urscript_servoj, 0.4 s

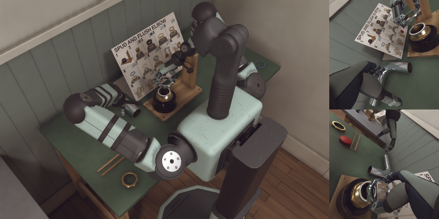R joints 134 0 -25 117 -53 0 -57, 460 -188 950, -1 2 -100, 62 79 1, 63, tips 12 3 105, 20 78 105, 5 79 105, -9 36 47. L joints 122 23 44 115 26 14 -41, 493 54 947, 0 0 -100, -82 58 0, 76, tips 13 5 105, 18 -84 105, 3 -84 105, -10 -84 102. Torso joints 754. Base. Camera -239 533 2013, 43 -44 -79, -72 -70 0
servoj([2.3354, -0.0087, -0.4365, 2.0361, -0.9229, -0.0078, -0.9920]) # right
rq_move(56) # right
set_thumb([0.012, 0.003, 0.105]) # right
set_index([0.020, 0.078, 0.105]) # right
set_middle([0.005, 0.079, 0.105]) # right
set_ring([-0.009, 0.036, 0.047]) # right
servoj([2.1379, 0.4071, 0.7739, 2.0012, 0.4562, 0.2414, -0.7090]) # left
rq_move(14) # left
set_thumb([0.013, 0.005, 0.105]) # left
set_index([0.018, -0.084, 0.105]) # left
set_middle([0.003, -0.084, 0.105]) # left
set_ring([-0.010, -0.084, 0.102]) # left
set_torso([0.754])
set_base([0.000, 0.000, 0.0000])

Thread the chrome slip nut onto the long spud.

servoj([2.2882, -0.0360, -0.3982, 2.0193, -0.9089, 0.0189, -1.0071]) # right
rq_move(103) # right
set_thumb([0.014, 0.024, 0.103]) # right
set_index([0.019, 0.068, 0.106]) # right
set_middle([0.005, 0.069, 0.105]) # right
set_ring([-0.009, 0.037, 0.047]) # right
servoj([2.1380, 0.4071, 0.7740, 2.0022, 0.4562, 0.2421, -0.7086]) # left
set_ring([-0.010, -0.083, 0.102]) # left
set_base([0.000, 0.000, 0.0003])
